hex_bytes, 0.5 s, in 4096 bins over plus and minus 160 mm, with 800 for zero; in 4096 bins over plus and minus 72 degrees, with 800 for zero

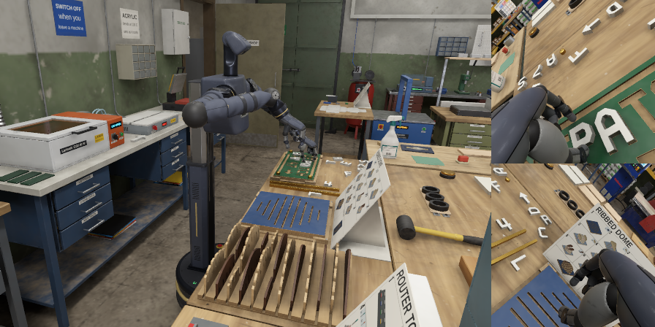R 206 382 1358, 0 100 0, 100 0 1, 19, tips 15 23 125, 15 71 125, 6 44 74, -10 40 66, -21 39 59. L 373 603 1866, 3 100 -1, -96 4 26, 24, tips 15 -20 124, 15 -72 125, 6 -45 63, -10 -43 56, -22 -41 51. Base. Camera 653, 1 32 95, 100 -2 0

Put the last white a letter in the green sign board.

800800800800800800CB98008008008008008008008008008008008008008008007FD7FE731800800800B897FF7EC80080080080080080786980280D83C80F80D861800800800
